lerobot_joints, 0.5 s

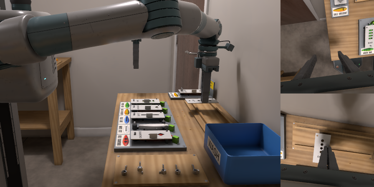R joints 102 8 -106 68 -74 81 -123, 708 -3 60, 1 0 -100, 0 -100 0, 3. L joints 93 63 -73 128 104 -105 68, 449 325 135, -1 0 -100, 2 -100 0, 80. Torso joints 623. Base. Camera 427 -908 350, 3 96 -28, 100 -4 0
{"right_j1.pos": 102.1, "right_j2.pos": 7.9, "right_j3.pos": -106.1, "right_j4.pos": 67.7, "right_j5.pos": -74.0, "right_j6.pos": 81.2, "right_j7.pos": -123.1, "right_grip.pos": 2, "left_j1.pos": 93.2, "left_j2.pos": 63.2, "left_j3.pos": -72.6, "left_j4.pos": 128.3, "left_j5.pos": 104.0, "left_j6.pos": -105.0, "left_j7.pos": 68.1, "left_grip.pos": 63, "t1.pos": 623.2, "forward.pos": 0.0, "left.pos": 0.0, "turn_left.pos": 0.0}

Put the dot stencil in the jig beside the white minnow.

{"right_j1.pos": 107.3, "right_j2.pos": 24.5, "right_j3.pos": -107.7, "right_j4.pos": 99.0, "right_j5.pos": -76.0, "right_j6.pos": 77.7, "right_j7.pos": -109.5, "right_grip.pos": 0, "left_j1.pos": 93.1, "left_j2.pos": 63.3, "left_j3.pos": -72.6, "left_j4.pos": 128.2, "left_j5.pos": 103.9, "left_j6.pos": -105.0, "left_j7.pos": 68.0, "left_grip.pos": 63, "t1.pos": 623.3, "forward.pos": 0.0, "left.pos": 0.1, "turn_left.pos": 0.0}
